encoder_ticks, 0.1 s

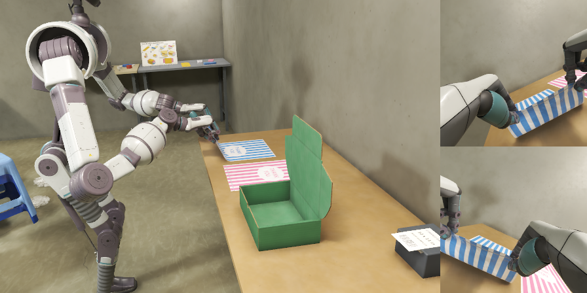R joints 26 36 -43 128 -19 -58 65, 595 -60 109, 51 20 -84, 85 1 52, 0, tips 21 47 154, 25 64 155, 9 55 81. L joints 25 47 -43 130 -19 -55 74, 589 127 109, 52 -19 -83, -85 -1 -53, 0, tips 21 -47 154, 25 -66 155, 9 -55 81. Torso joints 521. Base. Camera 432 -1623 666, 11 93 -36, 99 -14 -5
2340,2459,1557,3509,1828,1386,2787,0,21,47,154,25,64,155,9,55,81,2335,2580,1559,3530,1834,1420,2888,0,21,-47,154,25,-66,155,9,-55,81,521,0,0,2048

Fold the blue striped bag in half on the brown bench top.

2449,2451,1564,3492,2033,1277,2723,0,21,57,151,26,57,153,9,55,81,2460,2582,1548,3515,2068,1328,2807,0,22,-58,151,26,-57,153,9,-55,81,521,0,0,2048
